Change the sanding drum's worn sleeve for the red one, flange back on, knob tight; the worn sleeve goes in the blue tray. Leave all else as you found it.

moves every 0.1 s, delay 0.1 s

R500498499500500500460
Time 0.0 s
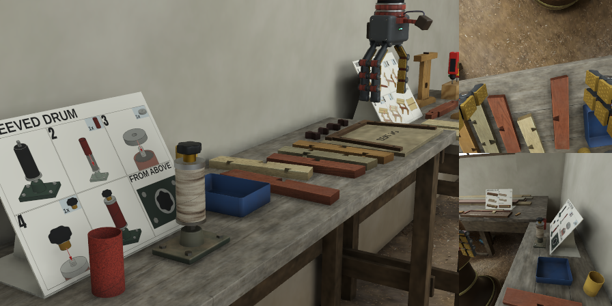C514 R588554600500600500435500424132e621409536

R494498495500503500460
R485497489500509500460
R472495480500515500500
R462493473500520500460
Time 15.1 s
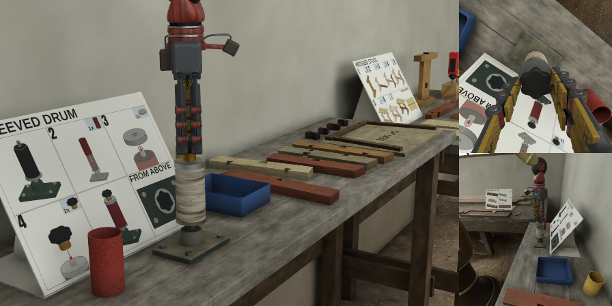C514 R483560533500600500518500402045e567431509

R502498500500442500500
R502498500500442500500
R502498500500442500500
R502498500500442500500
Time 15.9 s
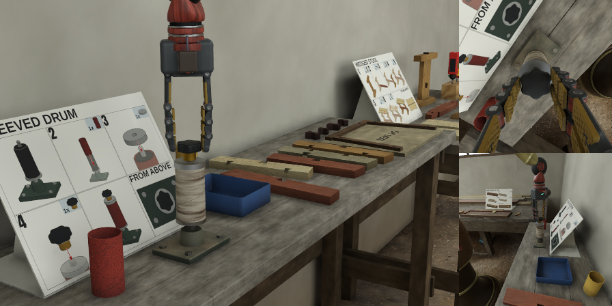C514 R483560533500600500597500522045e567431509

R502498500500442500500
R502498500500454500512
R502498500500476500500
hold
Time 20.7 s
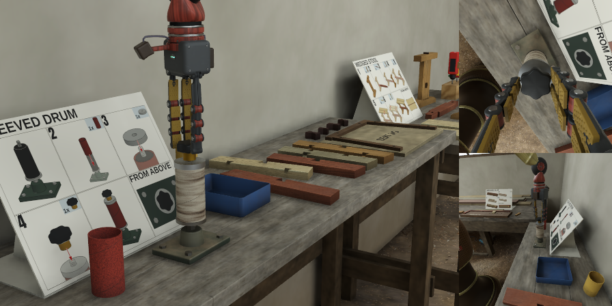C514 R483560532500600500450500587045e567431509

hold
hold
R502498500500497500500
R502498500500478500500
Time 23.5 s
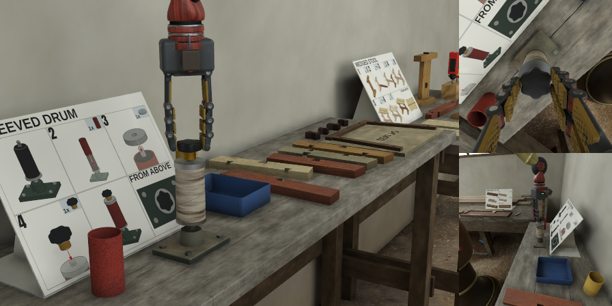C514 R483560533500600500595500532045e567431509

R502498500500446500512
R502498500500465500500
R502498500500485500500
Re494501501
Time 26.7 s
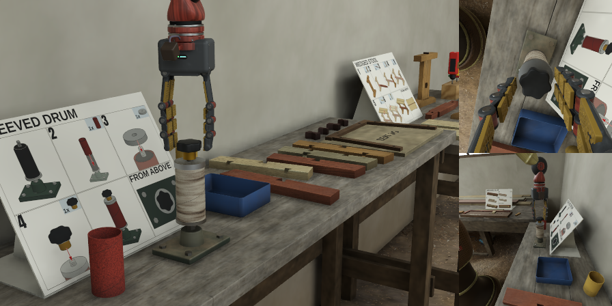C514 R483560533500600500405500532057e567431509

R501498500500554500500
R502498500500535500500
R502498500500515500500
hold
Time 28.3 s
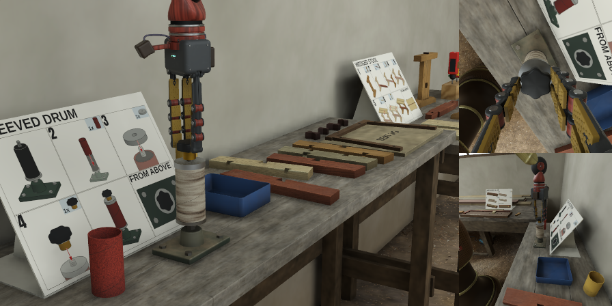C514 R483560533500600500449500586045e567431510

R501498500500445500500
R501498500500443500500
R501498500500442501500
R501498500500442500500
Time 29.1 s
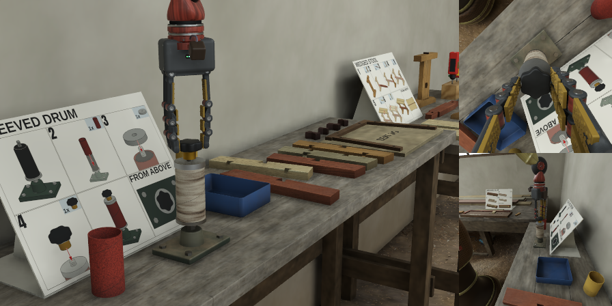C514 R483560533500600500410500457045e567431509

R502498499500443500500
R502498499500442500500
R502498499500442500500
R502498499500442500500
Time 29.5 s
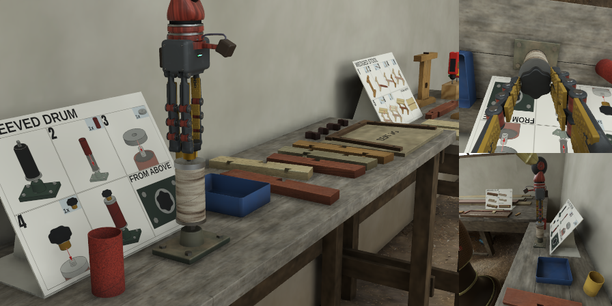C514 R483560533500600501469501405045e567431509

R502498499500442500500
R502498500500442500500
R502498500500442500500
R502498500500443500500
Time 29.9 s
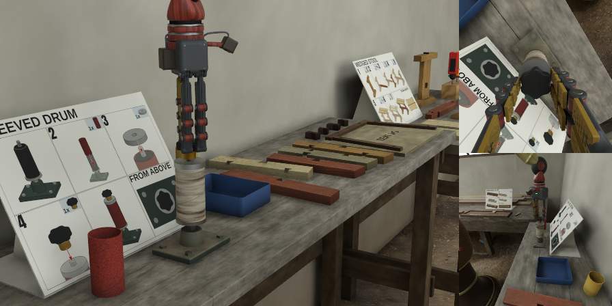C514 R483560533500600500547500412045e567431509

R502498500500443500500
R502498500500442500500
R502498500500442500500
R502498500500442500500
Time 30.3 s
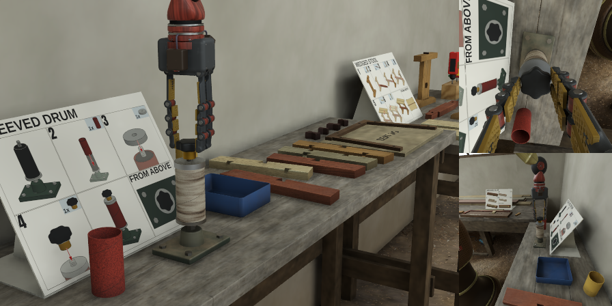C514 R483560532500600500596500472045e567431509

R502498500500442500500
R502498500500442500500
R502498500500443500500
R502498500500446500513
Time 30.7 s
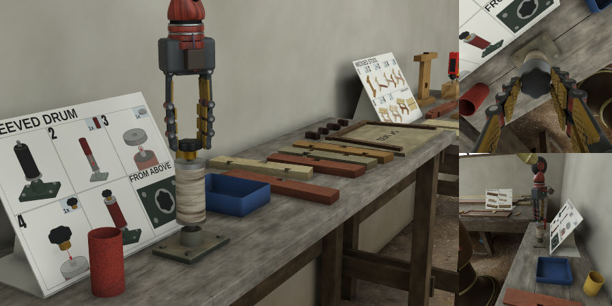C514 R483560532500600500586500550045e567431509

R502498500500464500500
hold
hold
hold
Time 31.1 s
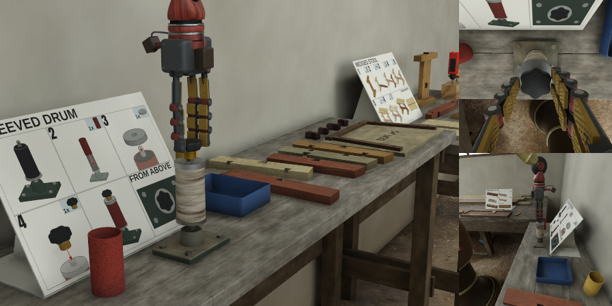C514 R483560532500600500550500586050e567431509

hold
R501498500500504500500
R501498500500522500500
R501498500500543500500
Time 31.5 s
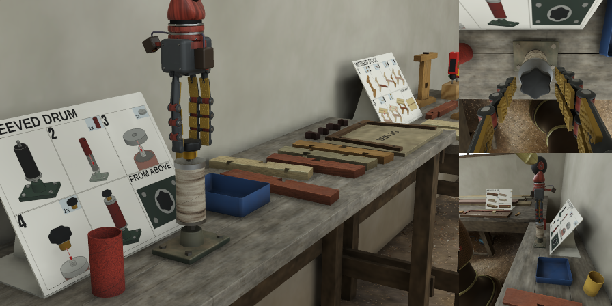C514 R483560532500600500552500585058e567431509

R502498500500555500500
R502498500500558500500
R502498500500558500500
R502498500500558500500
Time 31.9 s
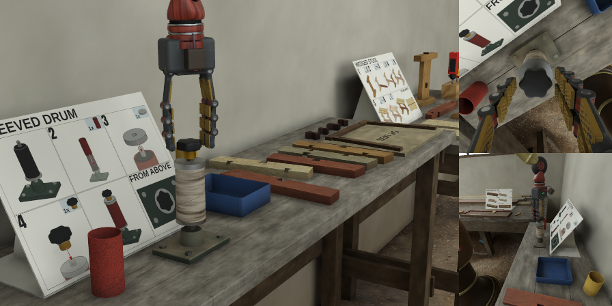C514 R483560532500600500594500534058e567431509

R502498500500557500500
R501498500500557500500
R501498500500558500500
R501498500500558500500
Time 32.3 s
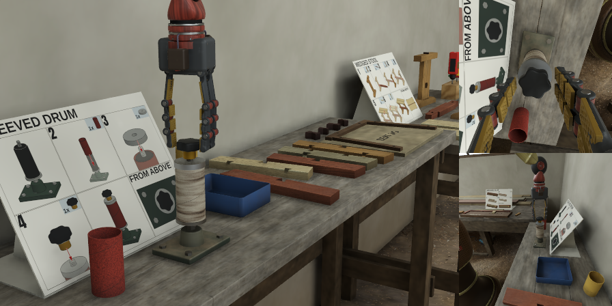C514 R483560532500600500590500456058e567431509

R502498500500558500500
R502498500500557500500
R502498500500557500500
R502498500500558500500
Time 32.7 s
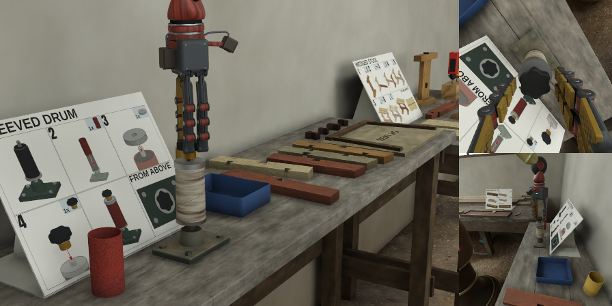C514 R483560532500600500530500405058e567431509

R502498500500558500500
R502498500500558500500
R501498500500557500500
R501498500500557500500
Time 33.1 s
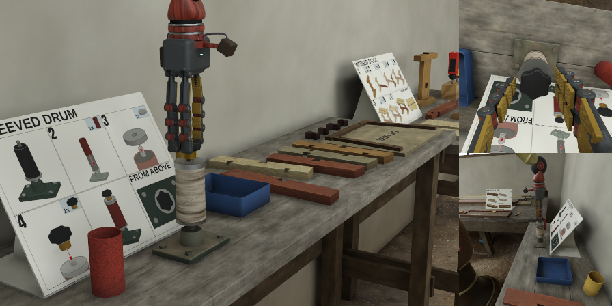C514 R483560532500600500452500412058e567431509

R501498500500558500500
R502498501500558500500
R502498501500558500500
R502498500500557501500
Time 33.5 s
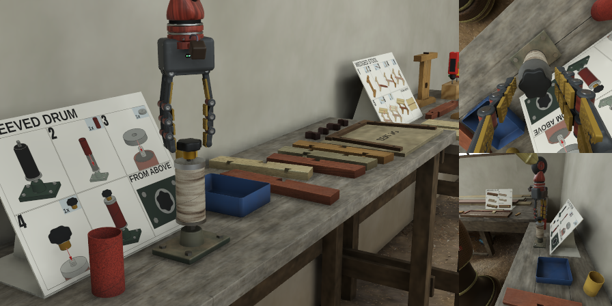C514 R483560532500600501404500473058e567431509

R502498499500557501500
R502498499500558500500
R502498500500558500500
R501498500500554500500
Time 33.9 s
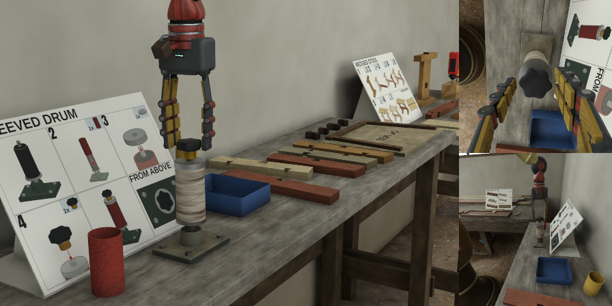C514 R483559532500600500414500551058e567431509

R501498500500535501500
R501498500500515501500
hold
hold
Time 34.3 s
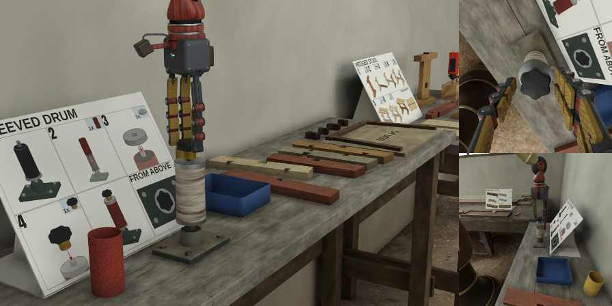C514 R483559532500600500451500587058e567431509

R502498500500499500474
hold
hold
hold
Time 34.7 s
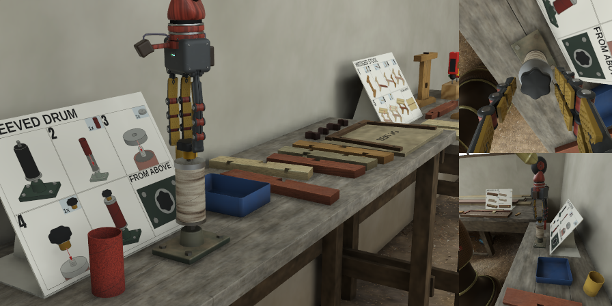C514 R483559532500600500450500587058e567431509

hold
hold
hold
hold
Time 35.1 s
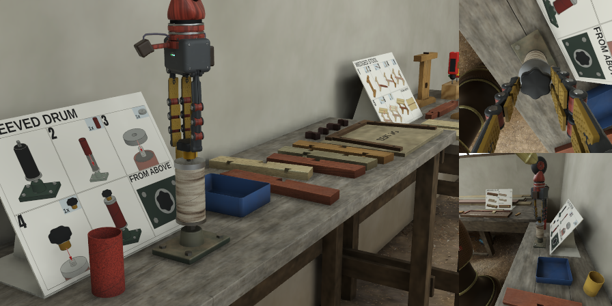C514 R483559532500600500450500587045e567431509

R502498500500497500500
R502498500500478500500
R502498500500458500500
R502498500500446500500
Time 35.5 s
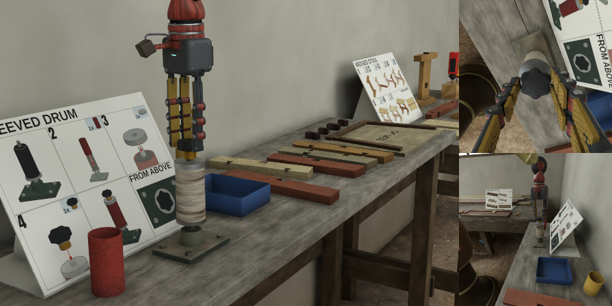C514 R483559532500600500435500576045e567431509

R502498500500444500500
R502498500500444500500
R501498500500444500500
R501498500500443500500
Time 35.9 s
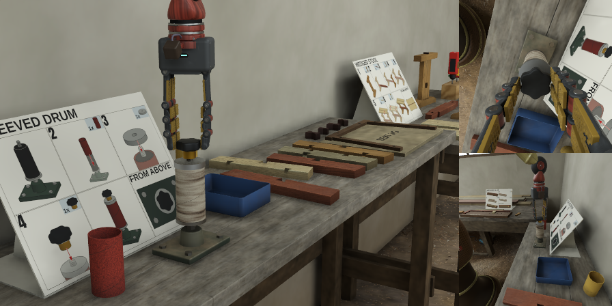C514 R483559532500600500400500509045e567431509

R501498500500443500500
R501498500500444500500
R501498500500444500500
R501498500500443500500
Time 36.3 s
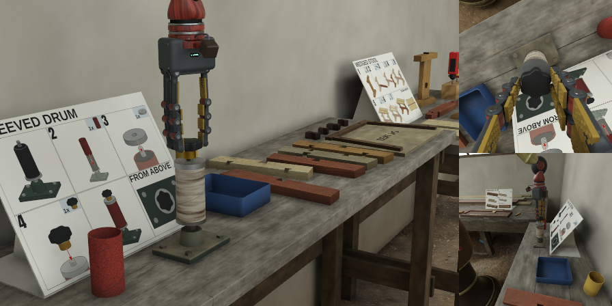C514 R483559533500600500424500436045e567431509

R501498500500443500500
R501498500500444500500
R501498500500444500500
R501498500500444500500
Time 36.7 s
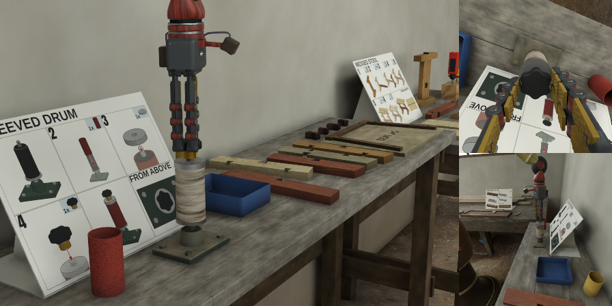C514 R483559533500600500492500400045e567431509

R502498499500443500500
R502498499500443500500
R502498499500443500500
R502498499500443500500
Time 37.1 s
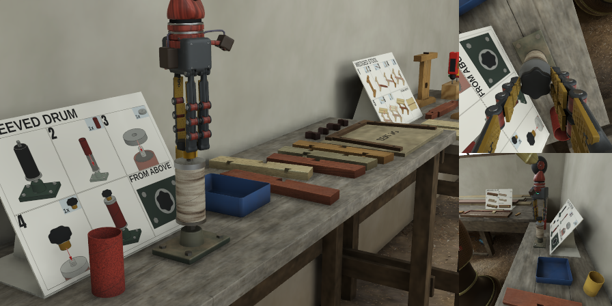C514 R483559533500600500565500424045e567431509

R502497499500443500500
R502496500500443500500
R502496500500443500500
R502495500500442500500
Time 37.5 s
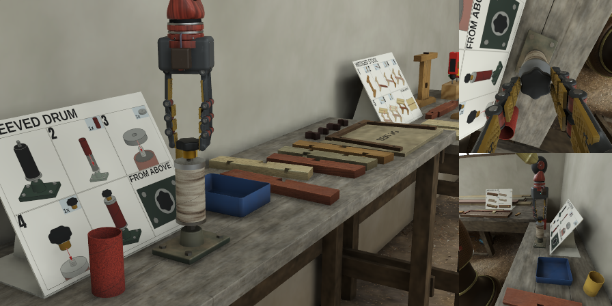C514 R483559533500600500600500493045e567431509

R502494500500446500500
R502496500500465500500
R502498500500485500500
hold
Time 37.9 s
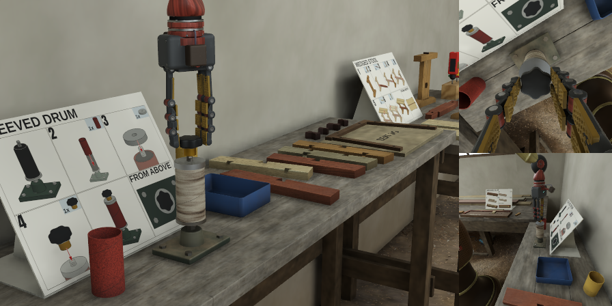C514 R483558532500600501586500552045e568430509

hold
hold
R502487500
R501476497500498500500
R501469487500497501500
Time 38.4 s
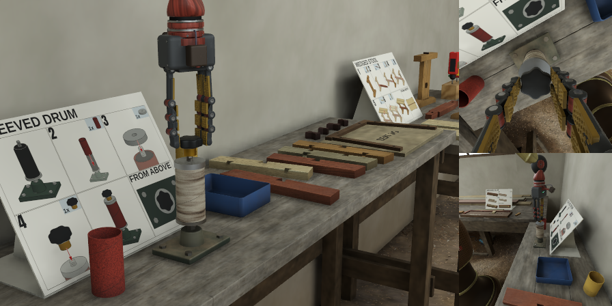C514 R483557532500600501585499553045e568430509

R502473473500496500500
R502484459500496500500
R502497451499496500500
R503510448499496500500
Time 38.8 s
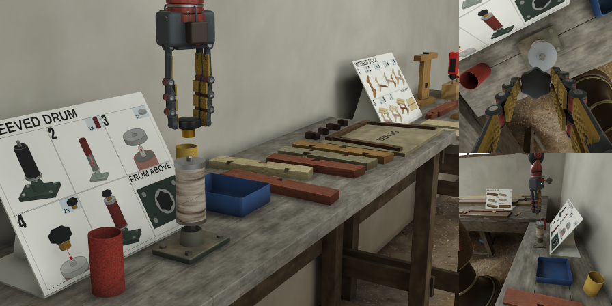C514 R483547523500600501582500557045e572424503

R502517451499496500500
R503529460500495500500
R503541471499495500500
R503549484499495500500
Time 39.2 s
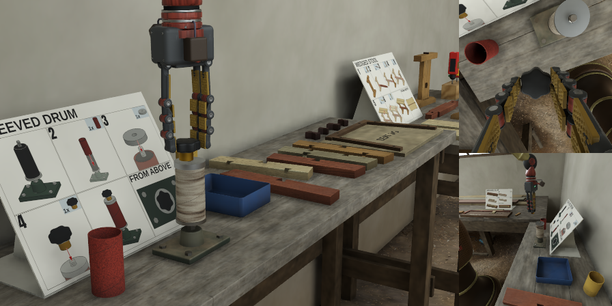C514 R484555503500600501579499562045e570426495

R502553493499495501500
R502553499500496501500
R502554500500496501500
R502552501500496501500
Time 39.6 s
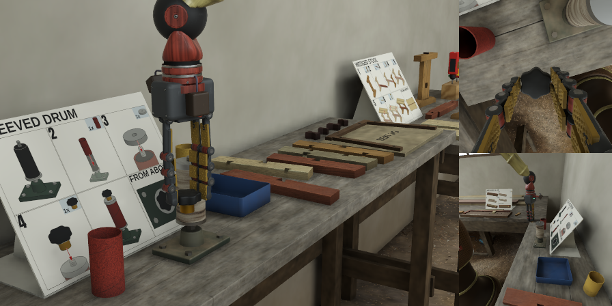C514 R484576499501600500574499567045e562436493

R502550501500496501500
R502541501500496501500
R502531501
R501520501
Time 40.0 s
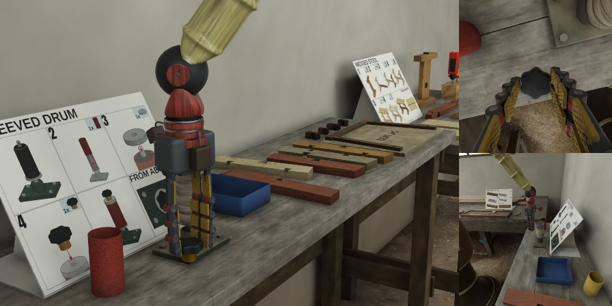C514 R484597499501600500570499571045e554450494

R502514501500500501529
R501507501
hold
R501498500
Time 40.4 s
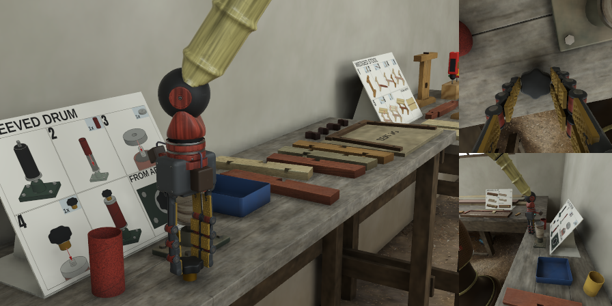C514 R484604499500600500570500572045e552454494

hold
hold
hold
hold
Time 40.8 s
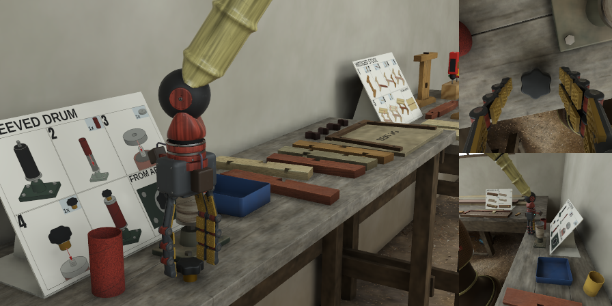C514 R484604499500600500570500572074e552455494

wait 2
R501486500500502500500
R501472500500506500500
R500456500500510500500
R502448500500512500500
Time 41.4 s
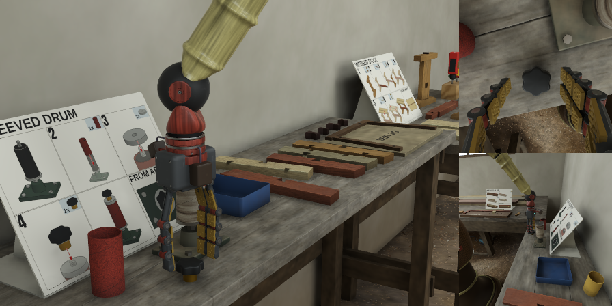C514 R484599499500600500572500569074e554451494

R501441500500513500500
R501440501500514500500
R500441505500514499500
R500444512500514499500
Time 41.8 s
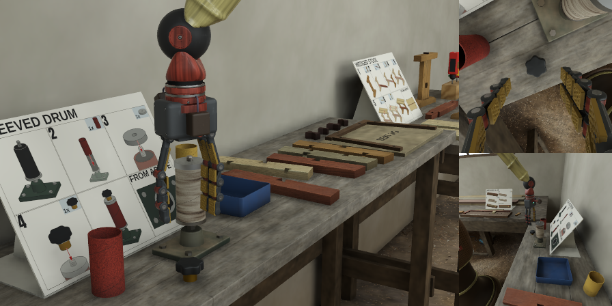C514 R484578499499600500583501555074e562437493

R500450525500514499500
R501459537500514500500
R500472548500514500500
R500483553500514500500
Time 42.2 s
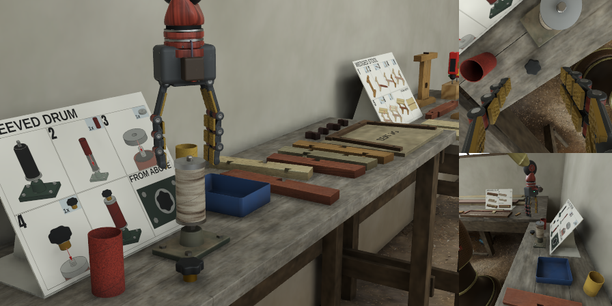C514 R484559508499600500592500538074e569427497

R500495552500513499500
R500501546500512499500
R501513531500511500500
R502524517501509500500
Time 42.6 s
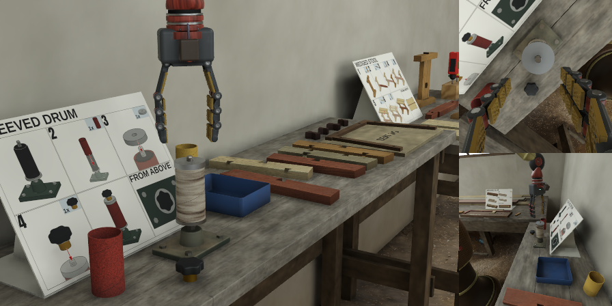C514 R483555528500600500598500520074e569429507

R503527505501507500500
R501522501501506501500
R501512500
hold
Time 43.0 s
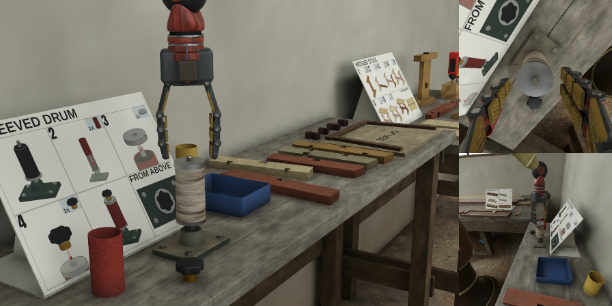C514 R483565533500600500600500509074e565434510

R502498500500500500500
R502498500500500500470
hold
hold
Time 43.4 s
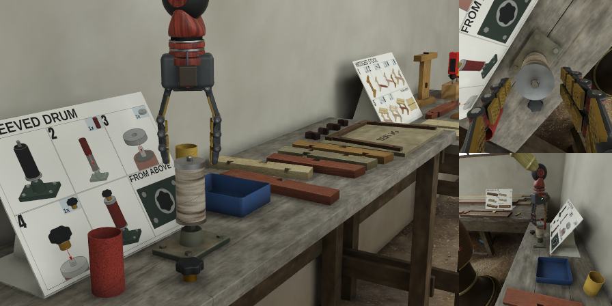C514 R483567533500600500600500508074e565435510

hold
hold
hold
hold
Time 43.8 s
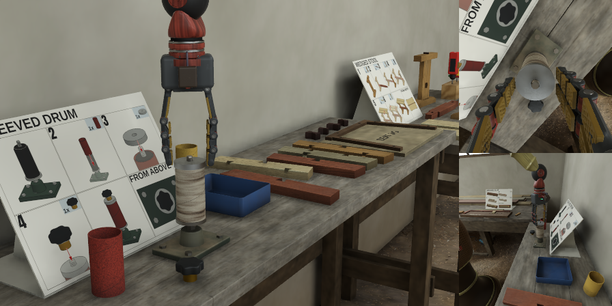C514 R483567533500600500600500508057e565435510

hold
hold
hold
hold
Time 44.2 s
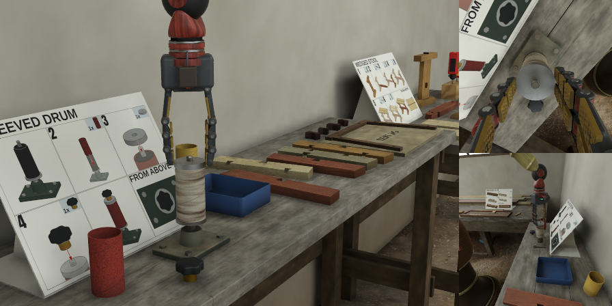C514 R483567533500600500600500508056e565435510

hold
R501492500
R501487500
R501483500
R502483499
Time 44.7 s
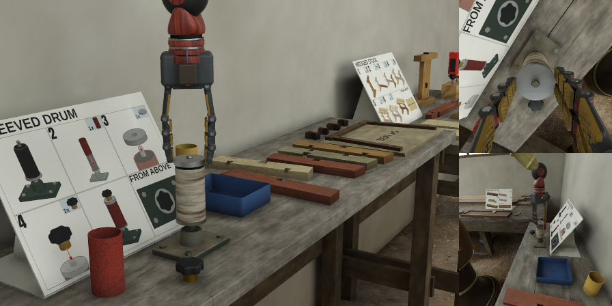C514 R483565533500600500600500508056e566434510

R502478500500501500500
R503473501500502500500
R511471508500502500500
R520475515500502500500
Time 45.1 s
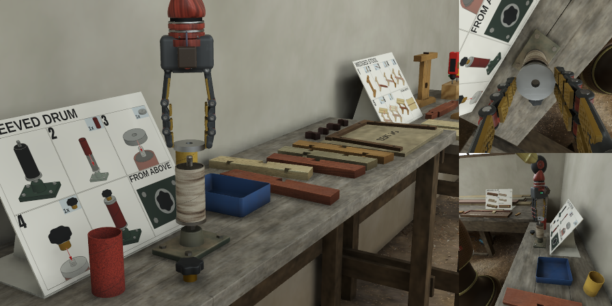C514 R483557533500600500600500507056e569429509

R531487524500503500500
R539501529500504499500
R542513531499504499500
R541520531500504500500
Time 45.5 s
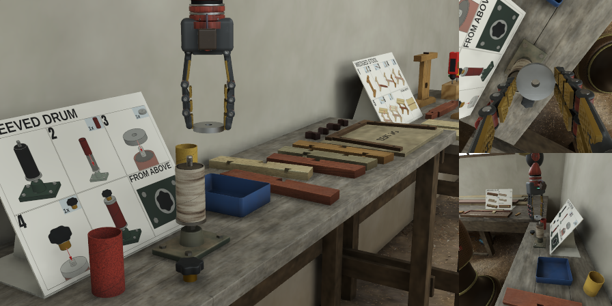C514 R494552541500600500600500503056e576423512

R537529528500504500500
R533536524501504499500
R525544518501504499500
R518549512501504500500
